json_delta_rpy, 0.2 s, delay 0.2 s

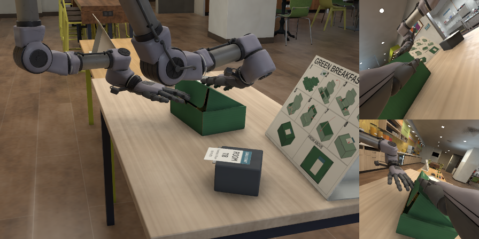R 487 -94 908, -24 31 -92, 37 90 21, 29, tips 56 104 74, 30 144 96, 5 153 102, -20 145 98, -44 120 88. L 408 71 840, 24 -41 -88, -44 76 -47, 28, tips 55 -104 74, 30 -141 100, 5 -153 102, -20 -145 98, -44 -122 86. Base. Camera -422 -1040 1345, 59 73 -35, 78 -63 1

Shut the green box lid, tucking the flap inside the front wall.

{"right": {"position": {"x": -0.7, "y": -0.2, "z": -3.2}, "rotation": {"roll": -0.6, "pitch": -1.2, "yaw": 0.2}, "grip": 0.30}, "left": {"position": {"x": -1.1, "y": 0.5, "z": -1.1}, "grip": 0.28, "index": {"index_x": 0.8, "index_y": -2.1, "index_z": -1.9}, "little": {"little_x": -0.3, "little_y": -0.2, "little_z": -1.4}}}
